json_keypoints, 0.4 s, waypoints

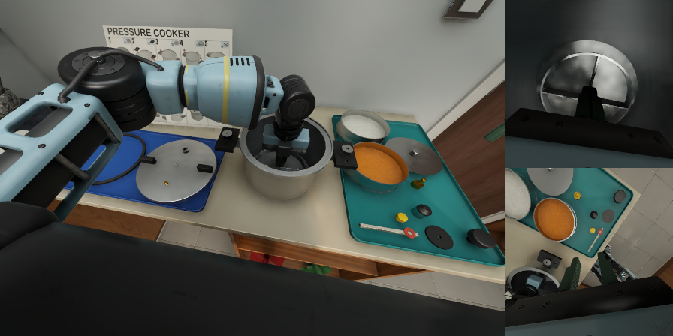R 397 -304 268, 1 0 -100, -74 -67 -1, 33. L 503 -13 25, 0 0 -100, 0 -100 0, 2. Base. Camera 177 13 424, 59 11 -80, 18 -98 0
{"right": {"points": [395.2, -303.2, 388.0, 416.1, -285.9, 268.1, 377.1, -321.6, 267.8]}, "left": {"points": [503.8, -13.3, 145.2, 503.4, -24.1, 25.2, 503.3, -2.0, 25.2]}, "base": [0.0, 0.0, 0.000]}

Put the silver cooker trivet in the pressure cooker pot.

{"right": {"points": [395.9, -303.6, 387.2, 416.7, -286.7, 267.3, 377.7, -322.3, 267.2]}, "left": {"points": [503.3, -13.0, 143.2, 503.3, -30.1, 23.2, 503.3, 4.0, 23.2]}, "base": [-0.1, 0.2, 0.000]}
